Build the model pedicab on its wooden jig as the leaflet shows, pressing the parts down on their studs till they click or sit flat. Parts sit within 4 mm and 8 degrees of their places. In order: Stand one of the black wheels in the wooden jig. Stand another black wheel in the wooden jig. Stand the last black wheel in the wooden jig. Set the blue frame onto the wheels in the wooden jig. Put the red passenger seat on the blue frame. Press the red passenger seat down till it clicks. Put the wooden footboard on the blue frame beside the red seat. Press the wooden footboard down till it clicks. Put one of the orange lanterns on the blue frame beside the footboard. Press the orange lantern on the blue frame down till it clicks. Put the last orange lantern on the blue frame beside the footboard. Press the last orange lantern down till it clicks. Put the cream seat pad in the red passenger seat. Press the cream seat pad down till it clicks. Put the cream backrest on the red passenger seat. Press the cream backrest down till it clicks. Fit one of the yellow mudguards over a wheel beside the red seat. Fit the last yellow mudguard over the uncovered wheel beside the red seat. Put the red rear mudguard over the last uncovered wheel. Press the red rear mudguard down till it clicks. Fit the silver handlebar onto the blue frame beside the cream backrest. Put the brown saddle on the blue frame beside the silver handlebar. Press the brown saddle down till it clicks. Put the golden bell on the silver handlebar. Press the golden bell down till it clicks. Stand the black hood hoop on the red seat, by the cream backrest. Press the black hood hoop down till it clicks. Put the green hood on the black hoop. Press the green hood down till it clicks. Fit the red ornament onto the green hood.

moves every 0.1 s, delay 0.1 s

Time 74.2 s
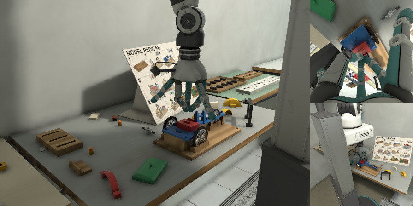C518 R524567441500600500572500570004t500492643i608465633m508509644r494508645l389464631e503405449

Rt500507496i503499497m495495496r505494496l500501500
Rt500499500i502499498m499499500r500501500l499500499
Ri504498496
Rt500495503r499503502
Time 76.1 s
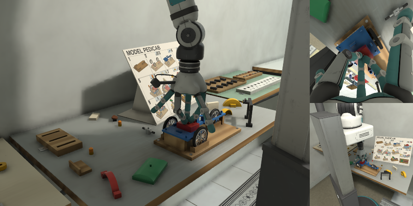C518 R524576441499600500572500570002t500491644i608465633m507507644r494507644l387464629e500415450

Rt500501500i502499498m499500500r501500500l503501503
Ri501500499l504501504
Rl505502504
Rl504501503
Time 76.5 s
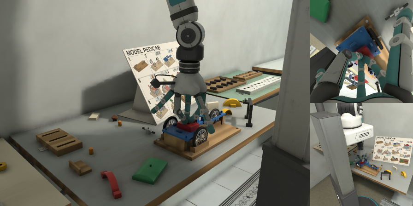C518 R524577441499600500572500570002t500492643i608465634m507507643r494507643l389464631e500416450

R501507500i501499499l501500500
R501496500t500499500m500500501r500500501l496499497
R502488500m500501500r500501500l496499497
R502482500t500499499m500500499r500500499
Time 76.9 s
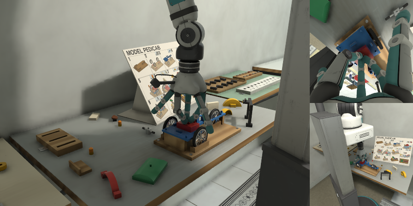C518 R523576441500600500572500569004t500491644i606465635m507508645r494508645l392465633e500415449

R502478500t500495501i504499497m501503500r498504500l499499499
R501475499t500494503i505499496m502504502r498505502l498499498
R490475494t500494503i505499496m502505502r498505502
R475477487i504499497r498503502
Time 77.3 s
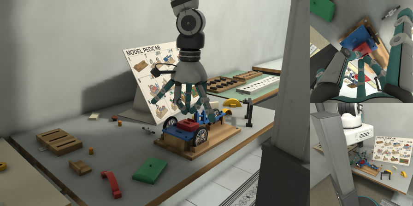C518 R524567441500600500572500570010t500487644i609464633m508510645r492510645l389464630e503405448

R462486481
R455497477500501500500r499501501
R453505476t500499500
R453509476500501500500
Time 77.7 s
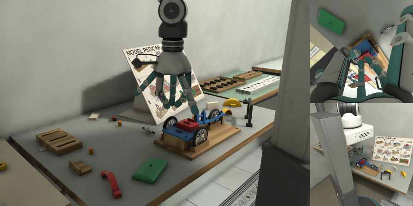C518 R508561434500600500572500569016t500484646i611464630m510513646r491513646l387463629e503397435

R453510477
R454510477
R454510477500501500500
R453510476i502499498
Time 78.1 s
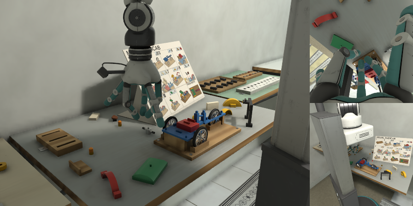C518 R488566424500600500573500568017t500483646i611464631m510513646r490513647l387463629e500402424

R453510476500501501500
R453511477
R454513478
R456515478
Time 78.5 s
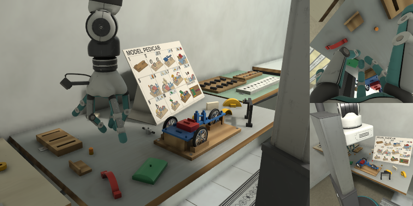C518 R466570413500600500574499567017t500483646i613463629m510513646r490513647l387463629e497410416

R463518481500501501500
R471521485
R483521491
R493520497
